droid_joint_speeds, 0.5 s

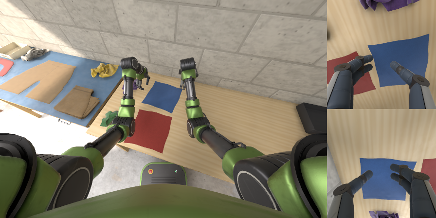R joints -9 35 88 -15 -85 -161, 700 -149 160, 0 0 -100, -97 24 0, 39, tips 0 -28 145, 12 28 147, -12 28 147. L joints -3 35 88 22 -88 150, 694 146 161, 0 0 -100, 78 -63 0, 39, tips 0 28 146, 12 -27 147, -12 -27 147. Torso joints 580. Base. Head 0 58. Camera 106 1 771, 53 0 -85, 0 -100 0

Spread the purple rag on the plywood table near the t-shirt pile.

[0.00, 0.00, -0.01, 0.00, 0.00, 0.00, 0.69, 0.000, 0.000, 0.000, 0.000, 0.000, 0.000, 0.000, 0.000, 0.000, 0.00, 0.00, -0.01, 0.00, 0.00, 0.00, 0.69, 0.000, 0.000, 0.000, 0.000, 0.000, 0.000, 0.000, 0.000, 0.000, 0.000, 0.072, 0.241, 0.087, 0.00, 0.00]
